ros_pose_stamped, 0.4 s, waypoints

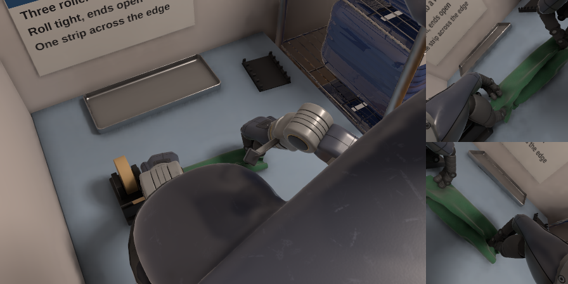R 427 -49 870, 3 0 -100, 99 14 3, 0, tips 14 50 123, 24 46 124, 4 51 127, -10 43 56, -22 42 51. L 436 146 870, 5 0 -100, -97 23 -5, 26, tips 15 -27 124, 24 -68 125, 6 -68 125, -10 -40 66, -21 -39 59. Base. Camera -54 265 1643, 57 -25 -78, -44 -90 -3
right_pose: {position: {x: 0.4274, y: -0.0494, z: 0.8701}, orientation: {x: 0.655, y: 0.755, z: 0.010, w: 0.009}}
right_gripper: {position: 0.0000}
right_thumb: {thumb_x: 0.0143, thumb_y: 0.0500, thumb_z: 0.1225}
right_index: {index_x: 0.0243, index_y: 0.0456, index_z: 0.1241}
right_middle: {middle_x: 0.0036, middle_y: 0.0514, middle_z: 0.1267}
right_ring: {ring_x: -0.0101, ring_y: 0.0434, ring_z: 0.0556}
right_little: {little_x: -0.0220, little_y: 0.0418, little_z: 0.0507}
left_pose: {position: {x: 0.4362, y: 0.1461, z: 0.8703}, orientation: {x: -0.621, y: 0.783, z: -0.018, w: 0.020}}
left_gripper: {position: 0.0261}
left_thumb: {thumb_x: 0.0152, thumb_y: -0.0266, thumb_z: 0.1243}
left_index: {index_x: 0.0240, index_y: -0.0677, index_z: 0.1250}
left_middle: {middle_x: 0.0064, middle_y: -0.0677, middle_z: 0.1252}
left_ring: {ring_x: -0.0099, ring_y: -0.0404, ring_z: 0.0657}
left_little: {little_x: -0.0211, little_y: -0.0392, little_z: 0.0593}
base: {forward: 0.0000, left: 0.0000, turn_left: 0.000}

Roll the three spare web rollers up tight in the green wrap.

right_pose: {position: {x: 0.4273, y: -0.0494, z: 0.8700}, orientation: {x: 0.655, y: 0.755, z: 0.010, w: 0.009}}
right_thumb: {thumb_x: 0.0172, thumb_y: 0.0659, thumb_z: 0.1150}
right_index: {index_x: 0.0207, index_y: 0.0379, index_z: 0.1211}
right_middle: {middle_x: 0.0055, middle_y: 0.0400, middle_z: 0.1195}
right_ring: {ring_x: -0.0102, ring_y: 0.0436, ring_z: 0.0555}
right_little: {little_x: -0.0216, little_y: 0.0418, little_z: 0.0506}
left_pose: {position: {x: 0.4398, y: 0.1446, z: 0.8650}, orientation: {x: -0.621, y: 0.783, z: -0.018, w: 0.020}}
left_gripper: {position: 0.0131}
left_thumb: {thumb_x: 0.0151, thumb_y: -0.0334, thumb_z: 0.1246}
left_index: {index_x: 0.0237, index_y: -0.0604, index_z: 0.1254}
left_middle: {middle_x: 0.0063, middle_y: -0.0588, middle_z: 0.1255}
left_ring: {ring_x: -0.0099, ring_y: -0.0404, ring_z: 0.0651}
left_little: {little_x: -0.0213, little_y: -0.0395, little_z: 0.0584}
base: {forward: -0.0002, left: -0.0001, turn_left: 0.000}
